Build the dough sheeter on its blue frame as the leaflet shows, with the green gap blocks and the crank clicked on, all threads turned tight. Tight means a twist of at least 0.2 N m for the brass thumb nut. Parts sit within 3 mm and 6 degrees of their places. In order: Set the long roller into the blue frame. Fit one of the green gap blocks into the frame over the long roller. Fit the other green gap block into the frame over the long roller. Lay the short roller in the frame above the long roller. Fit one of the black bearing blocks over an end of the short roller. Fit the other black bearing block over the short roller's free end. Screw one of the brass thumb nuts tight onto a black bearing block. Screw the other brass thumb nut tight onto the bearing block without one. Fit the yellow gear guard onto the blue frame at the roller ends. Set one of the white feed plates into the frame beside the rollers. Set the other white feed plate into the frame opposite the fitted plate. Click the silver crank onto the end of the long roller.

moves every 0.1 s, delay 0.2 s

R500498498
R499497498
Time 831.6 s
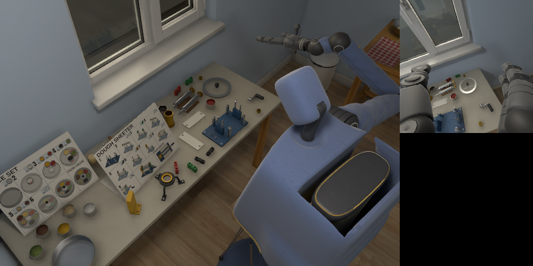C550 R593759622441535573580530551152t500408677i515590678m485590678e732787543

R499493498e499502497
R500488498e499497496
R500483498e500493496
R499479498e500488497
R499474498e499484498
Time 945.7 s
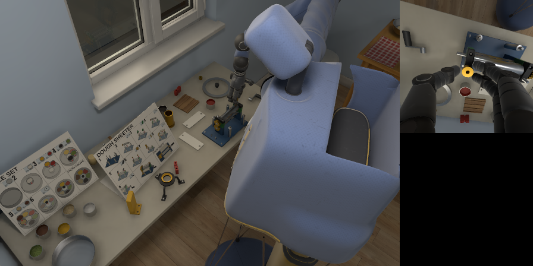C550 R554844603500600500453500411026t500475677i515524678m485523678e637687599

R499498499501453500500
R500499498500453499500
R500499498500454499500
R500498498501454500500
R500498498501453500500
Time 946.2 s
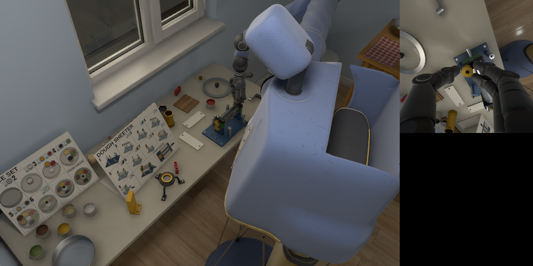C550 R554844603500600500548500412026t500475677i515524678m485523678e636687600

R500498498500454500500e500504501
R499499498500454500500
R500499498501453500500
R501499497501453500500
R500498498500454500500
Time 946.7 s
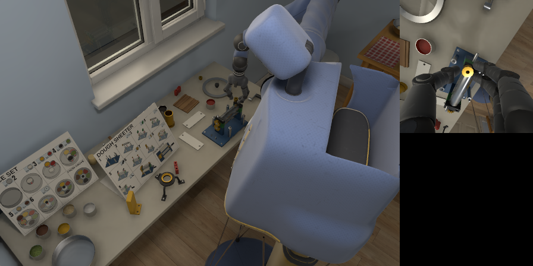C550 R553844603500600500598500483026t500475677i515524678m485523678e636687600

R500498498500454500500
R501498498500453500500
R501498497501453500500t500505500i500496500m500495500
R501498498501453500500e501501500
R502499498500454499500i500496500
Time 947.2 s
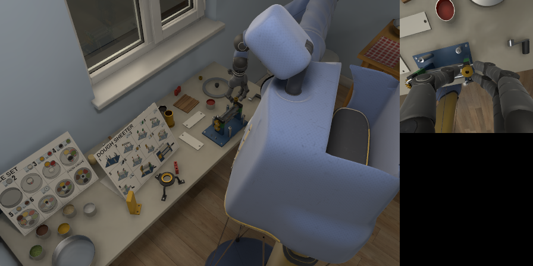C550 R553844602500600500575500566025t500476677i515523678m485523678e635685600

R501499499500468500500t500503499i500499500
R501499499500487500500t500507497i500496498m500496498
Rt500511496i500493498m500493498
Rt500511496i500493498m500493498
Rt500512495i500493498m500492497
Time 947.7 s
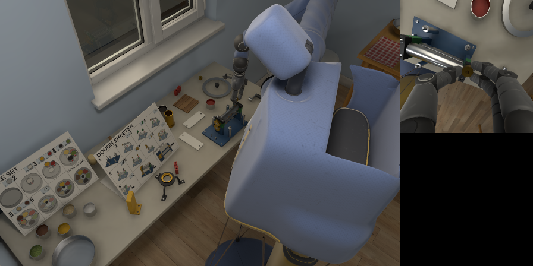C550 R554844602500600500537500593015t500481676i515518677m485518677e635686600

R501498499500515500500i500495498m500493497
R500498499500534500500t500511496m500493498
R500498500500544500500t500510497i500495499m500494499
R500498500500547500500e502504500
R501498500500547500500t500509497i500496499m500495498
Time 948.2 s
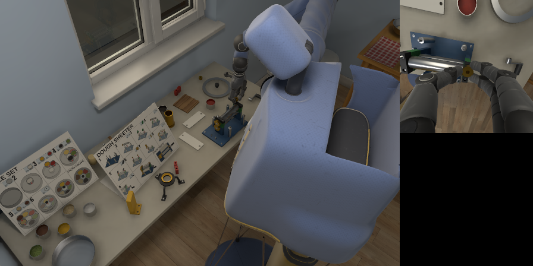C550 R553844602500600500571500570013t500481676i515517677m485517677e635686600

R501498500500547501500t500507497i500497499m500497498
R501498500500547500500t500505498i500499499m500498499
R501498500500547500500t500504499i500501500m500499500
R501498500500547500500t500504499m500499500
R501498500500547500500i500499500
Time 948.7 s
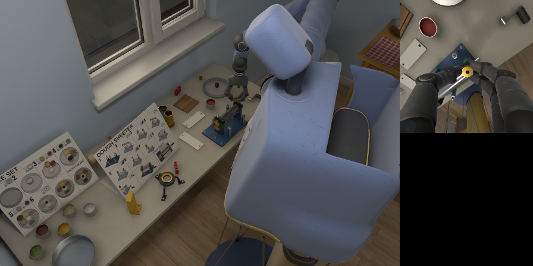C550 R553844603500600500599500488014t500481677i515517677m485517678e635686600

R502499500500547500500i500499500
R502499499500546500500t500503499e503503499
R502498499500546500500i500501500m500499500
R502498499500547500500t500502499
R502499499500547500500m500500499
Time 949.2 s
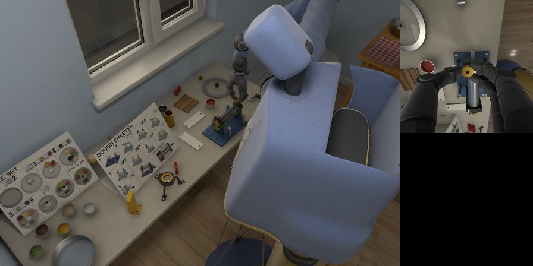C550 R553844603500600500553500415015t500481677i515518677m485518678e636687600

R502499499500547500500m500499499
R502498498500546501500i500499500m500498499
R501498498500546501500t500505498i500497499m500495499e502502500
R501499498500547500500t500508497i500495498m500493498
R501499498500547500500i500495499
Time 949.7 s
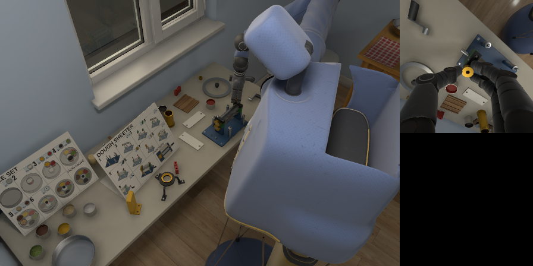C550 R554844603500600500476500403016t500481677i515518677m485519678e637686600

R501498498499546500500i500496499m500495498
R501498498499546501500e502503500
R501498498500547500500t500506498i500497499m500496499
R501498498500547500500t500505498
R500499498500547500500i500498499
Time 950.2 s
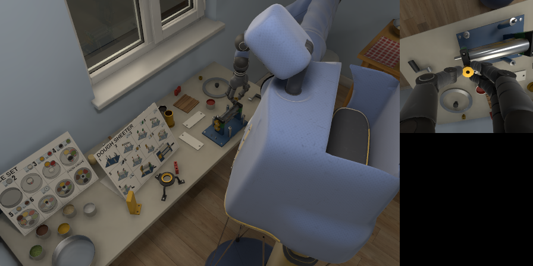C550 R555844603500600500406500466014t500482676i515517677m485518678e637687599

R500498498500546500500m500496499
R500498498500546501500t500505499e502503500
R500499498500547501500
R500498498500547500500
R500499499500547500500t500504498i500499500m500498499
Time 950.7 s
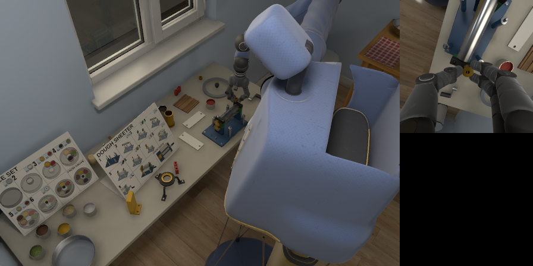C550 R554844602500600500410500544014t500481676i515517677m485518678e638688599

R499499499500546500500t500503499
R500498499500546501500t500502499i500500501m500499500e502503500
R500499499500541501500t500503499
R500499499500524500500i500499500
Rt500502499i500499499
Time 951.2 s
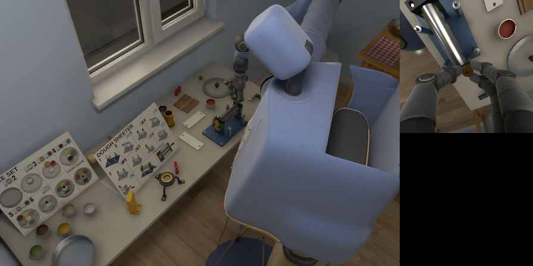C550 R554844602500600500484500599015t500481677i515518678m485518678e638688599

R501499499500501500500t500501500m500499500
R501499499500495500500t500499500i500501500m500501500
R501498499500477500500t500498500i500503500m500503500
R502498499500460500500t500496500i500504501m500504500
R502499499501454500500t500496500i500504500m500504500
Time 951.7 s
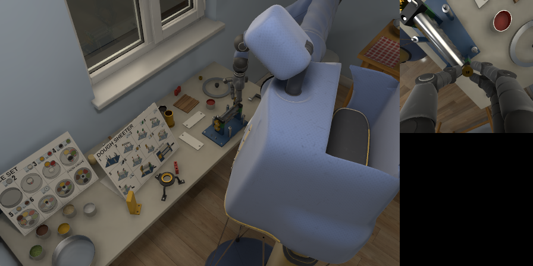C550 R554844602500600500475500597018t500479677i515519678m485519678e637688599

R501499499501453500500e501501500
R501498499500453500500
R501498500500453500500i500501500m500501500
R501498500501453500500
R500499499501453500500
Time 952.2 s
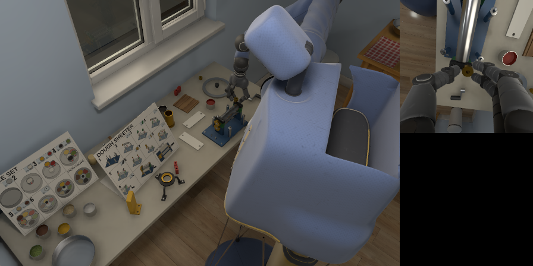C550 R554844602500600500413500550025t500475677i515522678m485523678e638688599

R500498499500454499500
R500498500500454499500e499502501
R500499500501453500500
R500499499501453500500
R501498499500454500500
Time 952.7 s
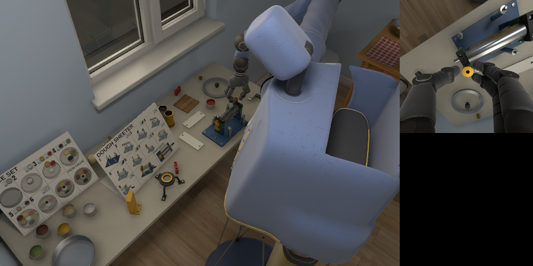C550 R554844603500600500411500455026t500475677i515523678m485523678e637687599

R499498499500454500500
R499499499501453500500
R499499499501453500500e500502501
R500498499500453500500
R499498499500454500500
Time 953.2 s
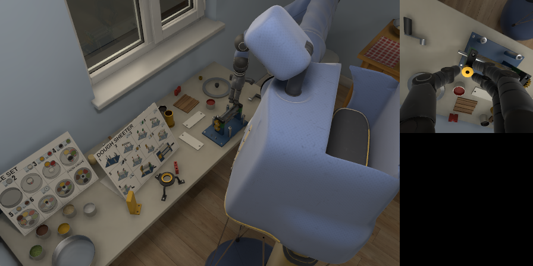C550 R554845603500600500479500402026t500475677i515523678m485523678e637687600

R500499498501454499500
R500498498501453500500
R500498498500453500500
R500498498501454500500e500503501
R499499498501453500500
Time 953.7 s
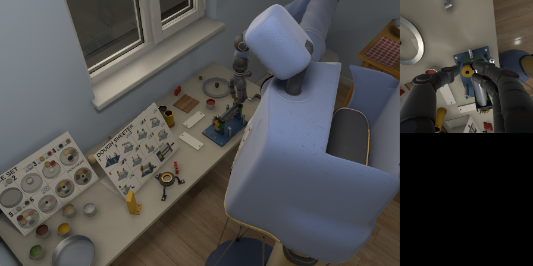C550 R554844603500600500563500422026t500475677i515523678m485523678e636686600

R499498498500453500500
R501498498500453500500
R500498498501454500500
R500499498501454500500
R501499497500453500500e499502501
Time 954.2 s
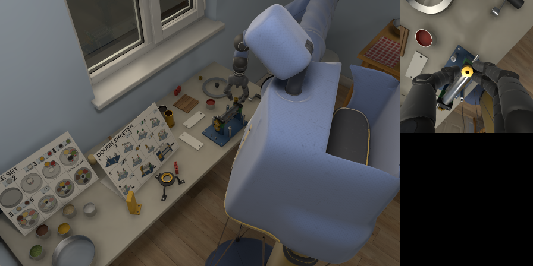C550 R553844603500600500600500500026t500475677i515523678m485523678e635686600

R501498498500453500500
R501498498501454500500t500505500i500496501m500495500
R502499497501454500500
R501498498500454500500i500496500
R501498499500467500500t500504499i500497499m500497499
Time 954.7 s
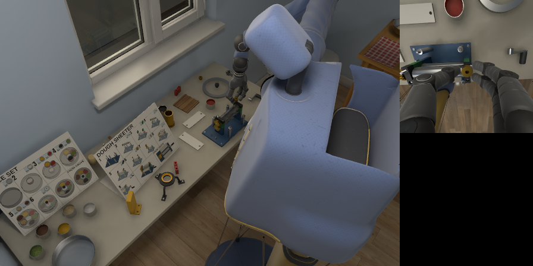C550 R554845602500600500563500578020t500478677i515521678m485520678e635686600

Rt500501500i500499500m500499500
R501498499500498500500t500502500i500499500
hold
Rt500502499
R500499499500514500500e502505500
R500499499500533500500
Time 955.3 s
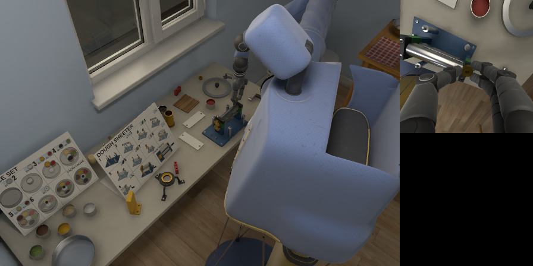C550 R554844602500600500537500593017t500479677i515519678m485518678e635685600

R500498500500544500500t500502499
R500499499500547500500t500503499
R499499500500546500500
R500498500500546500500
R500498500500547500500
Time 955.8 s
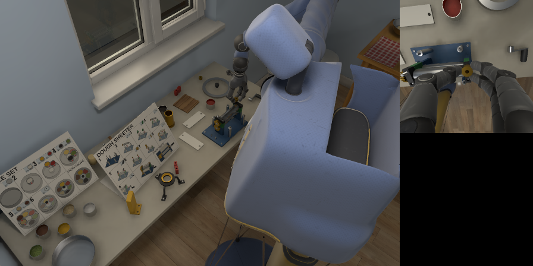C550 R553845602500600500588500548016t500480677i515518678m485518678e635686600

R501499500500547500500
R501499500500546500500t500503499e502504500
R501498500500547500500
R501498500500547500500
R502499499500546500500t500503499i500498499
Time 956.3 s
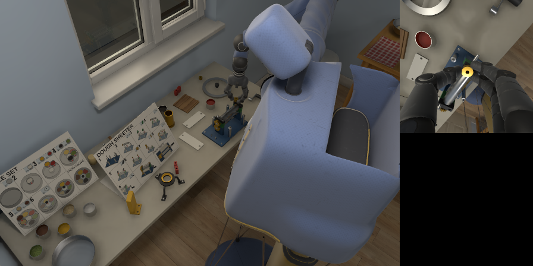C550 R553844603500600500593500462016t500480677i515519678m485519678e636687600

R502499499500546500500
R502498499500547501500m500498499
R502498499500547501500t500504499
R502499499500547500500e501503500
R502499498500546500500
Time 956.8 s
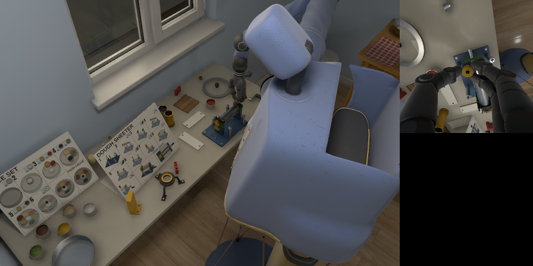C550 R554845603500600500537500407016t500480677i515518678m485519678e636686600

R501498498500546500500
R501498498499547500500t500503499
R501498498499547500500
R501498498500547500500e502503500
R501499498500546501500m500497499
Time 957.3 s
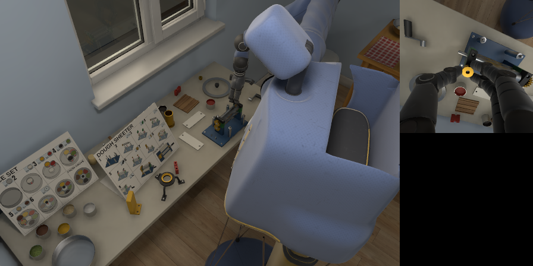C550 R554845603500600500443500418015t500481677i515518678m485519678e636687600

R501498498500546501500
R501498498500547500500
R500499498500546500500i500498500
R500498498500546500500
R500498498500547500500e502504500
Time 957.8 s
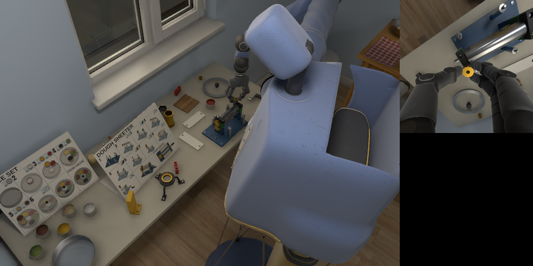C550 R555845603500600500400500492015t500481677i515518678m485519678e637687599

R500499498500547501500m500497499
R500498499500547501500
R500498498500547500500t500503499
R500499499500546500500
R500499499500546500500
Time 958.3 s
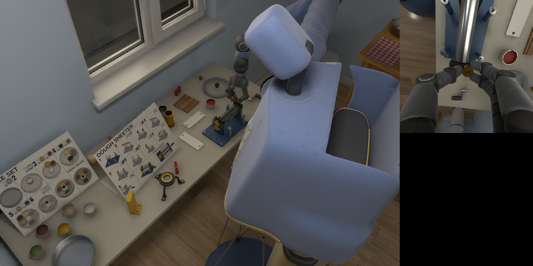C550 R554845602500600500432500573015t500480677i515518678m485518678e637688599

R500498499500541501500
R500499499500524501500
Rt500497499i500505499m500503500
R501498499500501500500t500496499i500506499m500505500
R501498499500494500500t500496499i500507499m500505500
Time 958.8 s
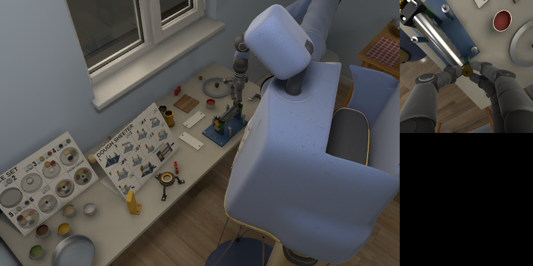C550 R554845602500600500490500600015t500480677i515518678m485518678e637688599

R501498499500476500500t500497500i500504500m500504500e501503500
R501499499500460500500i500501501
R501498499501454500500t500499501
R501498499501454500500
R501499499500454499500
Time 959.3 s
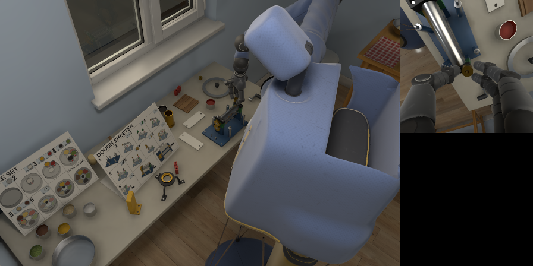C550 R554845602500600500450500587026t500475676i515524678m485523678e638688599

R501499499500453499500
R501499499501453500500
R501498500501453500500e502502500
R500498500500453500500
R500498500500453500500
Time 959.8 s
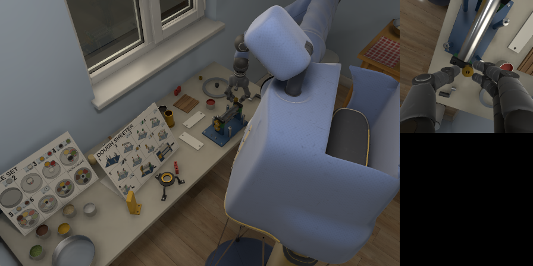C550 R555845602500600500401500516027t500475677i515524678m485524678e637687599

R501499499501454500500
R500498499501454500500
R499498499500454499500
R499498499500454499500
R500499499501453500500
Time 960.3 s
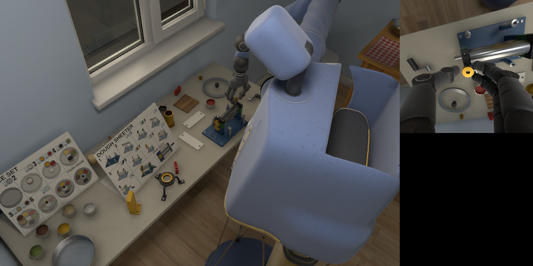C550 R554845603500600500426500433027t500475677i515524678m485524678e636687600

R500499499501453500500e502502500
R500498499500454500500
R499498499500454500500
R500499498501453500500
R499498498501453500500
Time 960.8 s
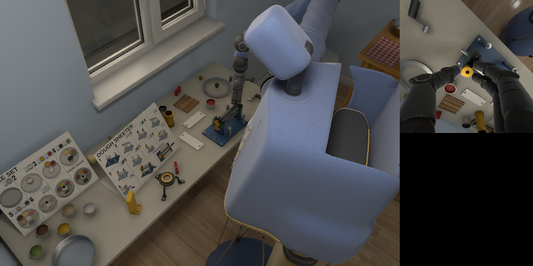C550 R554845603500600500497500400027t500475677i515524678m485524678e636687600

R499498498500454500500
R499499498500454500500e500502501
R500499498501453500500
R500498498501453500500
R501498498500453499500
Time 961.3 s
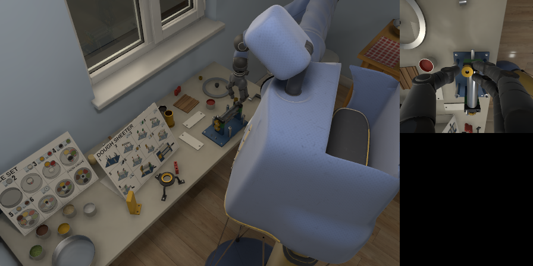C550 R554845603500600500576500435027t500475677i515524678m485524678e636687600

R500498498500453500500
R500499498501454500500
R501499497501454500500e502502500
R500498497500453500500
R501498498500453500500t500505500i500495500m500496500
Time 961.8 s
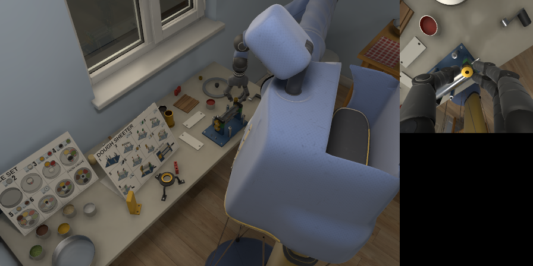C550 R553845602500600500596500527027t500475677i515524678m485524678e635686600

R502499498500454500500
R501498499501454500500t500505500i500495500m500496500
R501498498501468500500t500502499i500498499m500499500
R501498498500487500500t500507497i500495498m500496498
Rt500510496i500493497m500493498
